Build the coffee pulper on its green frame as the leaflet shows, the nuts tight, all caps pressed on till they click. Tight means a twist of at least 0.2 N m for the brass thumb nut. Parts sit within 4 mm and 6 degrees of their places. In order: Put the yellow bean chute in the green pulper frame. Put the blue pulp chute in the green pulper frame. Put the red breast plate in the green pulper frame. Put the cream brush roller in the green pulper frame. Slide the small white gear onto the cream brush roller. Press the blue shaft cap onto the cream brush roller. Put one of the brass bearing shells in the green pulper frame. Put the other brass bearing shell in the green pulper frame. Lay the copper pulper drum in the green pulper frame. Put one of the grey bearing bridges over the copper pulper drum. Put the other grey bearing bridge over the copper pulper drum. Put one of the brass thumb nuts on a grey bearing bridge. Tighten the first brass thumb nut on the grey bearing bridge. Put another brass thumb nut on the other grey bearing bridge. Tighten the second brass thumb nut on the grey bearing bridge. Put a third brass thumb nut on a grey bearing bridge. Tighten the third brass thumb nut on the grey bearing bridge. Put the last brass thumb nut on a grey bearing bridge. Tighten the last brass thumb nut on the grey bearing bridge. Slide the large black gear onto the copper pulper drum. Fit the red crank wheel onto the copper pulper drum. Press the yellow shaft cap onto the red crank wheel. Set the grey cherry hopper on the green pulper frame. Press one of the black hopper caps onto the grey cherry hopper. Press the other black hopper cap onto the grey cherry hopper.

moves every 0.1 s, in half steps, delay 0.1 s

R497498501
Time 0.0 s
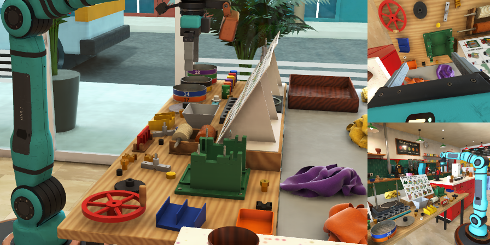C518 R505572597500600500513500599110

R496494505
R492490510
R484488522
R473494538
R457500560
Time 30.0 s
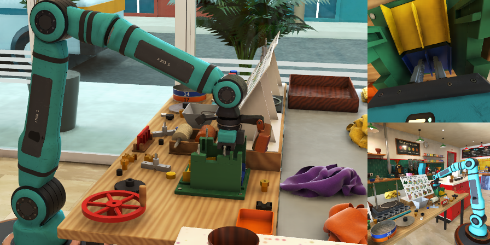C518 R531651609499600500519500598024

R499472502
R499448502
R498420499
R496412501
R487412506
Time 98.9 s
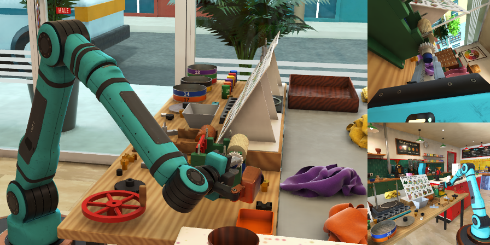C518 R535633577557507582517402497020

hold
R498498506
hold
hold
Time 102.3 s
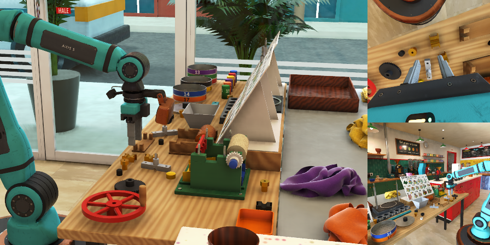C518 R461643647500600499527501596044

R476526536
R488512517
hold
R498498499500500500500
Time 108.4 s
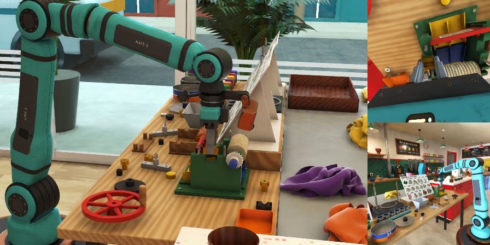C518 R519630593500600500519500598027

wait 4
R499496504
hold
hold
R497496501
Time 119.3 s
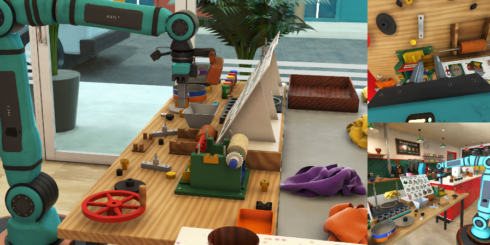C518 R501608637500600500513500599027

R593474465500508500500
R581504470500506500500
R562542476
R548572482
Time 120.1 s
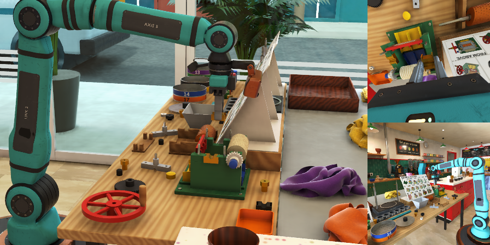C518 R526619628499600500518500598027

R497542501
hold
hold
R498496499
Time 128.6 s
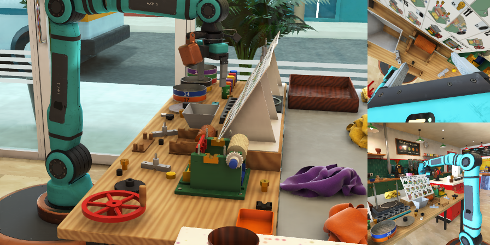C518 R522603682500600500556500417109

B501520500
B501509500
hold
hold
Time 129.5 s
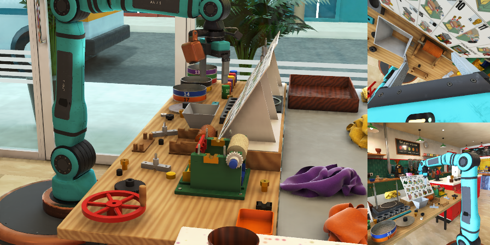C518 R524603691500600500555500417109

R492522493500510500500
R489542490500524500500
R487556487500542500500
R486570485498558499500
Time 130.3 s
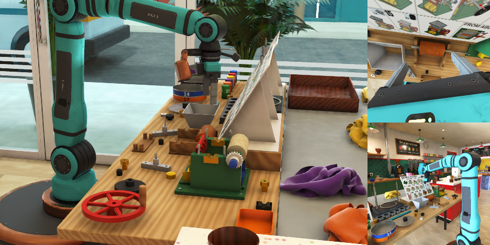C518 R521621687500600500511500401109

R485566487500542500500
R490536492500524500500
hold
hold
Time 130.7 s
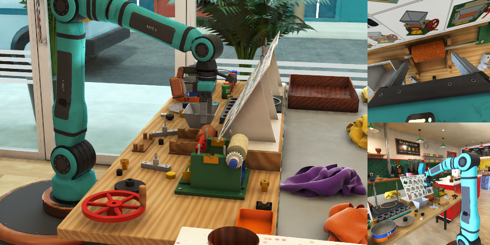C518 R518634684500600500481500402109

hold
hold
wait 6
R499516502
R501536504498498499500
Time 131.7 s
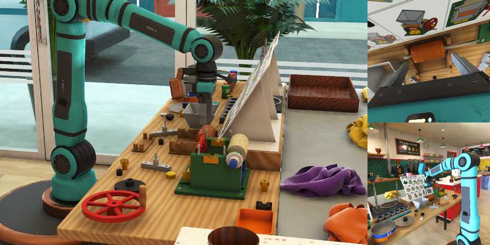C518 R518635684500600500480500402109

R501550504
R499550502
R497544501
R498534499
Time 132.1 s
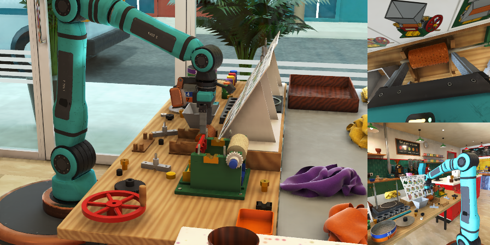C518 R518643684500600499481499402109

R499518502
hold
R499498502
R497498501500500500460
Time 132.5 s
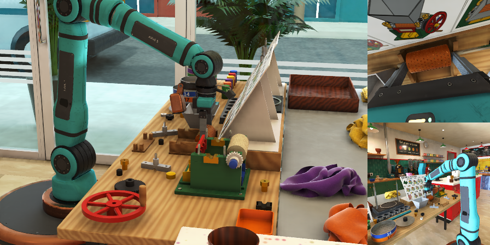C518 R518647684500600499481499402109

R497498501500500500460
R497498501500500500460
R497498501500500500490
R497498501500500500490
R497498501500500500490
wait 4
R499476502
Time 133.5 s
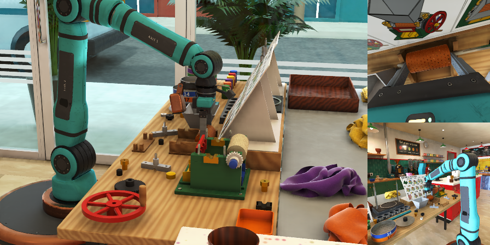C518 R518647684500600499481499402099

R500456500
R500438500499500497500
R499434496
R499428485
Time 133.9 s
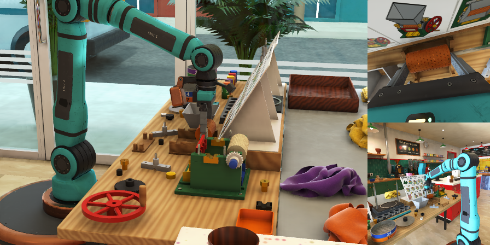C518 R518640684501600499481499402099

R499420470
R502408456
R503398444
R503396434
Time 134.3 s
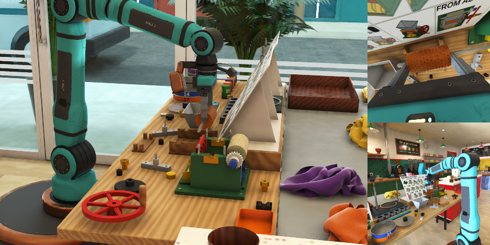C518 R519626678501600499481499402099

R502400423
R504416411
R506432399500500500500
R505456386
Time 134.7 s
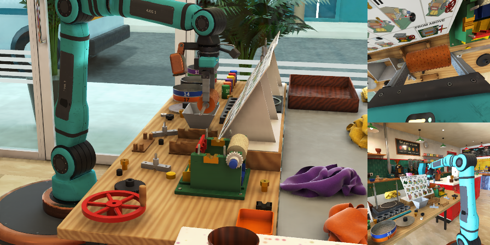C518 R520608661501600500481500402099

R505474380
R505494380
R505508380
R504526384
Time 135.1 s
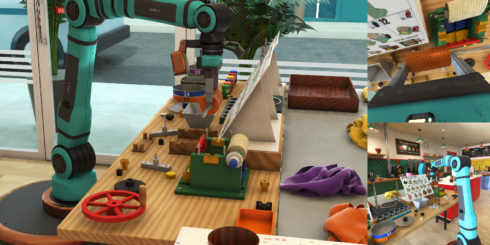C518 R521606641501600500481500402099

R505540388
R505554394
R504562404
R502558423
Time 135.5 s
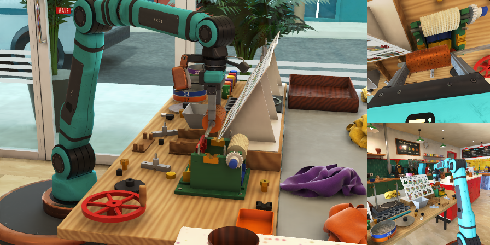C518 R522614620501600500481500402099

R501546444
R501524471
hold
hold
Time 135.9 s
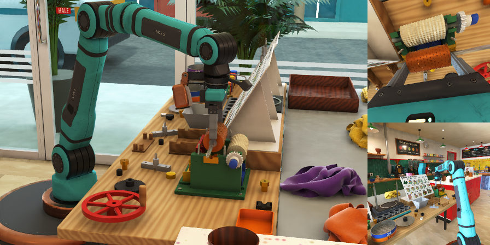C518 R523622610501600500481500402099

hold
R499496502
hold
hold
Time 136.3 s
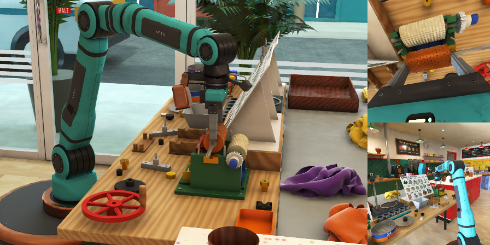C518 R523623610501600500481500402099

hold
R499494504
hold
hold
R499494502
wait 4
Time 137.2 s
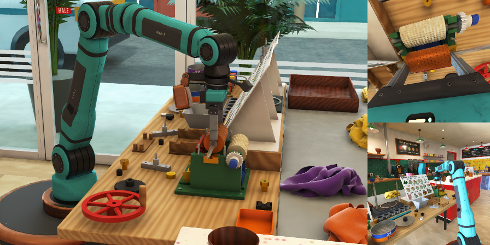C518 R523623611501600500481500402099

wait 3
R495496503502502501500
R493500502504502501500
R496508501
R497514501
R497518501
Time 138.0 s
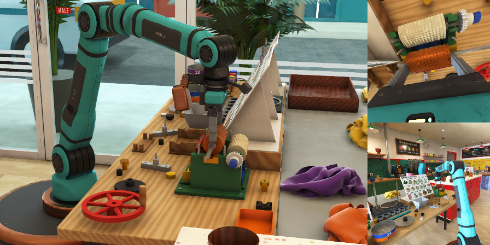C518 R522624610500600501480501402099

R497518503
R497512503
hold
hold
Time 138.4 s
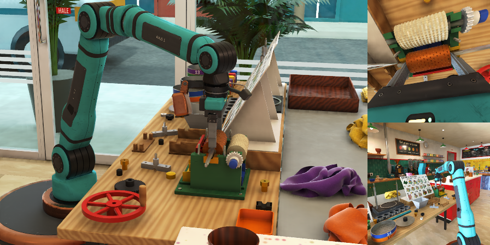C518 R522628611500600501480501402099

hold
hold
hold
R497492501
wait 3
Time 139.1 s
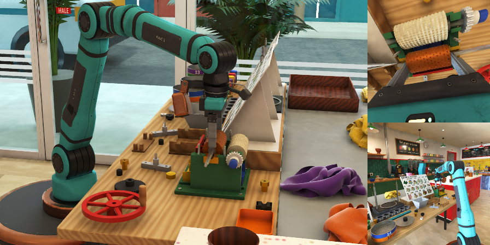C518 R522628611500600501480501402099

R499496502
R499498502
R499502502
R497504501
R497502501
hold
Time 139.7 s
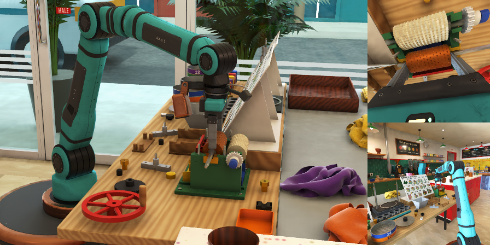C518 R522629610500600501480501402099

R499496504
hold
hold
R497496501503500499510
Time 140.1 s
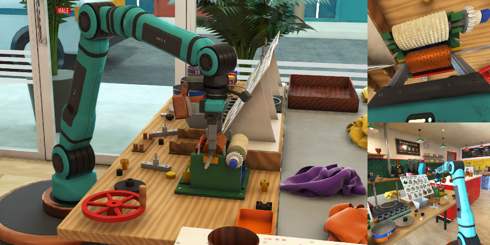C518 R522629610500600501480501402099

hold
R497494501
R499496502500500500500
hold
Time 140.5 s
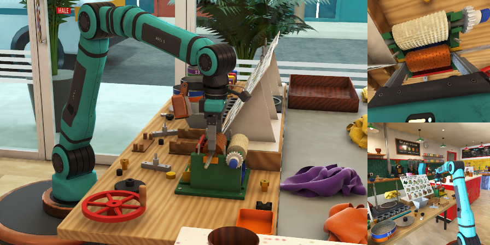C518 R522629610501600502480502402109

hold
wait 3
R497474501
R497454503
R497446503500496500500
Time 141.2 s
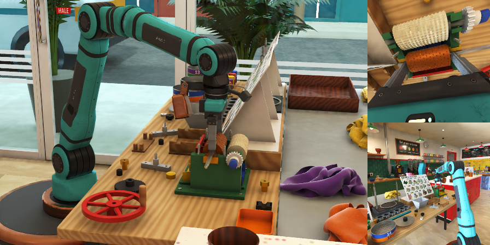C518 R522628610500600502480502402109

R494458506500494500500
R487476515500492500500
R474488527500490500464
R458496545500474500500
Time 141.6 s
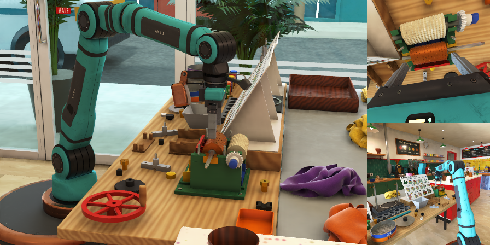C518 R521621611500600502483502401109

R445502560498454499460
R431506576498440499460
R423512588498436499466
R420514596500440500500
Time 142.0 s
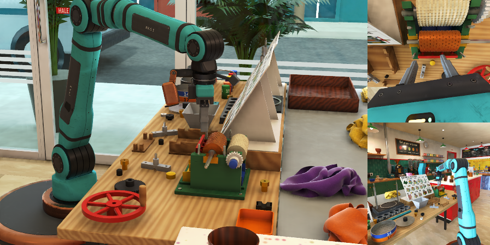C518 R512621621500600501508501400047

R424516599500442500500
R429516603499442502500
R434518607499442502500
R441518611500440500500
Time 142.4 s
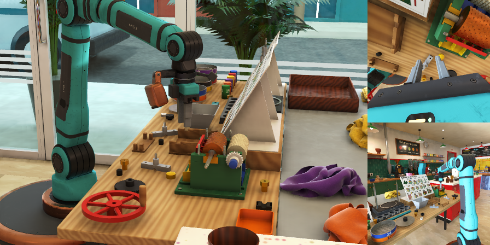C518 R499625638500600501544501410034

R445520612500436500500
R448520614500436500500
R452522615500436500500
R456522616500438500500
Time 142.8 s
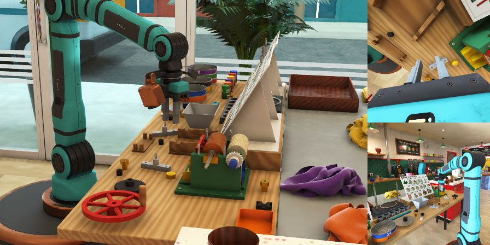C518 R487629661500600500579500438034

R460522617500438500500
R465522619500436500500
R472522619500434500500
R482524620501436498500
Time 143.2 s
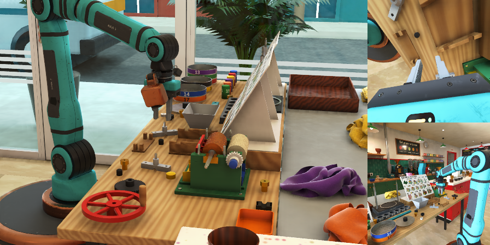C518 R481633680499600499595500469034

R492524621503440499500
R503524621503442499500
R513524616502444501500
R517520596500452500500
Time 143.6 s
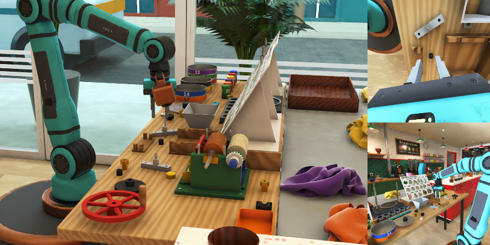C518 R479638702500600499600500509034

R518516573503464499500
R512508542503480499500
hold
R501498504
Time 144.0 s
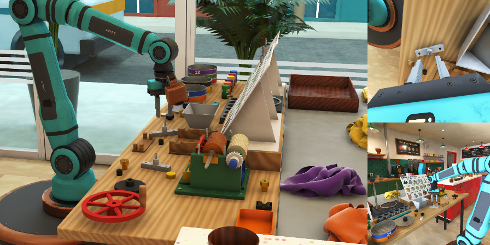C518 R482642716500600499594500534034

hold
hold
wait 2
R501498498
hold
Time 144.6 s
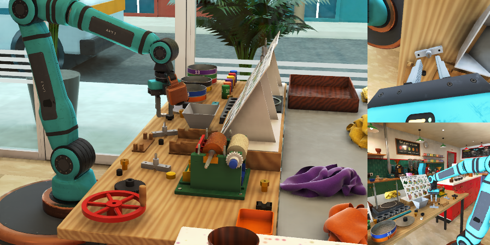C518 R482642717500600500594500534034

hold
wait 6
R498518499
R496538501
R496556501
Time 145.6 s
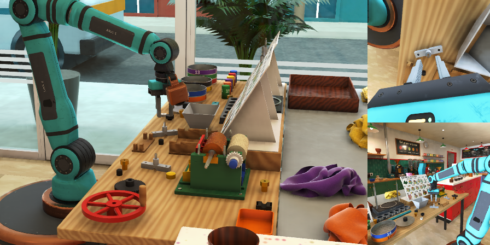C518 R483643716500600500594500534034

R497556501
R498548499
R498536499
R498520499
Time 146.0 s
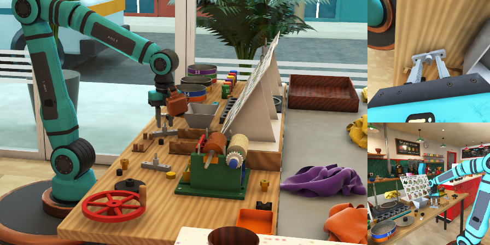C518 R482653716500600500594500534034

hold
hold
R497498501500498500466
hold
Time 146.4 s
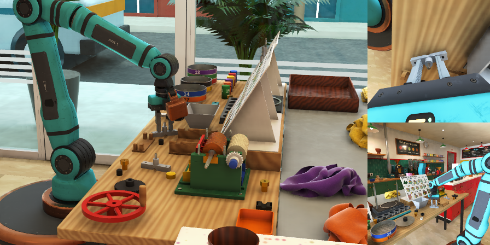C518 R482656716500600500594500534034

hold
hold
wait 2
R498476499
R498456499
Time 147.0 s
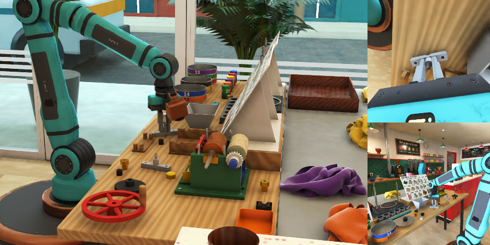C518 R482656716500600500594500535017

R497444497
R496450492500502500500
R490456474500506500500
R484460453500510500500
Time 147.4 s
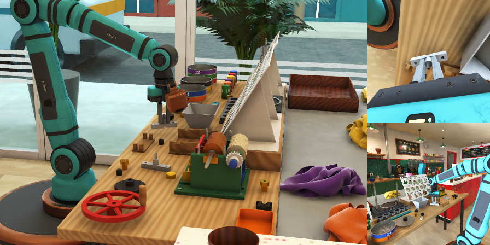C518 R482647715500600500594500534017

R480458426500512500500
R482454406500514500500
R496452389498514499500
R512452384497516501500
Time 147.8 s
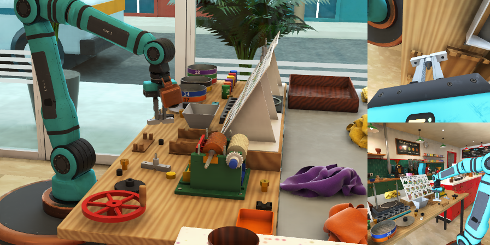C518 R479639702500600501596499526017

R529452383497518501500
R540454385497518501500
R545456386498518499500
R551456388498518499500
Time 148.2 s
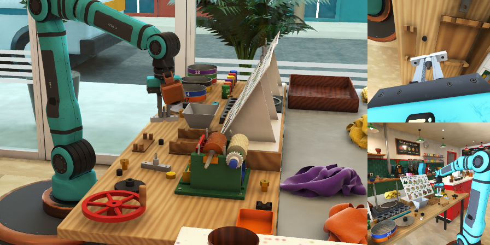C518 R484631681500600500599500516017

R557458390500518500500
R562458392500518500500
R568460396500518500500
R571460399498516499500
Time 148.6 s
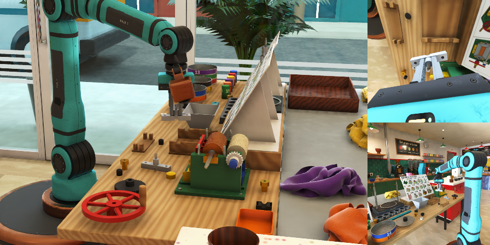C518 R495624660500600501600500504017

R576464403498516499500
R581466406498516499500
R585470412500518500500
R588474417500518500500
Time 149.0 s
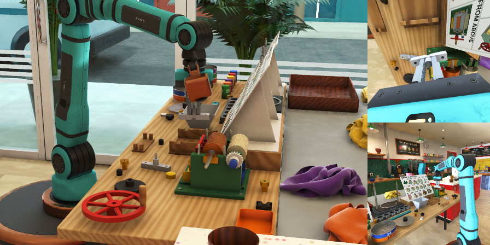C518 R509617642500600500600500494017

R580484427500516500500
R568496440498514499500
R543512464498510499500
R523522482499508497500
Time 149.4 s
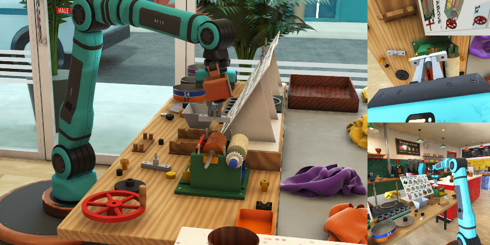C518 R524616629500600500599500484017

R508518496
hold
hold
hold
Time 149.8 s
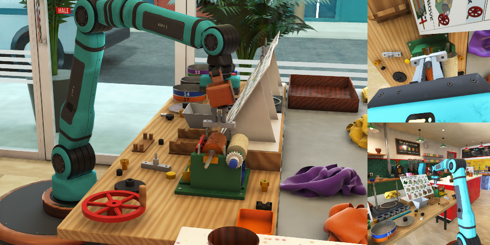C518 R526619628501600500598499481017

R497496501
hold
hold
R497496503
hold
hold
hold
R499496502
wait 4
R497498501499500502500
R497502501
